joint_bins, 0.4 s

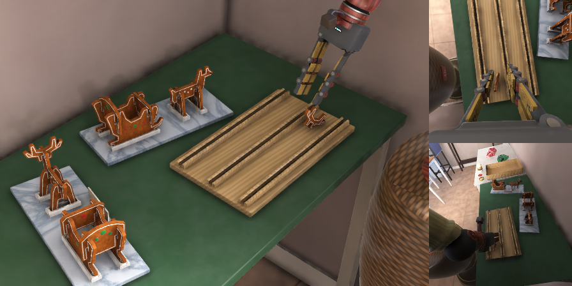R joints 25 6 22 126 45 38 32, 423 -52 124, 15 41 -90, 99 -13 10, 32. Torso joints 194. Camera -186 1104 997, 47 -62 -63, -78 -63 4

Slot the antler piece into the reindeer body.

132 133 128 129 131 126 155 62 128
